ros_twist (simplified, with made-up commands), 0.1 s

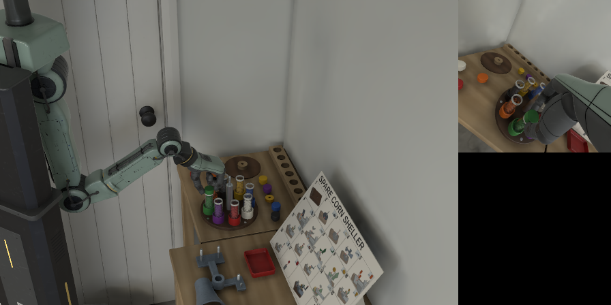R 369 -342 115, 2 -2 -100, 72 -70 3, 16, tips 19 30 148, 21 78 150, 8 54 76, -14 52 67. Base. Camera -1024 -1097 1415, 72 36 -59, 45 -89 1

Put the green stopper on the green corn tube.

twist: {linear: {x: 0.000, y: 0.000, z: 0.000}, angular: {x: 0.00, y: 0.00, z: 0.00}}
gripper: {position: 0.019}
thumb: {thumb_x: -0.004, thumb_y: -0.025, thumb_z: 0.000}
index: {index_x: -0.005, index_y: 0.025, index_z: 0.000}
middle: {middle_x: 0.000, middle_y: 0.000, middle_z: 0.000}
ring: {ring_x: 0.000, ring_y: 0.000, ring_z: 0.000}
cmd_vel: {linear: {x: 0.000, y: 0.000}, angular: {z: 0.00}}
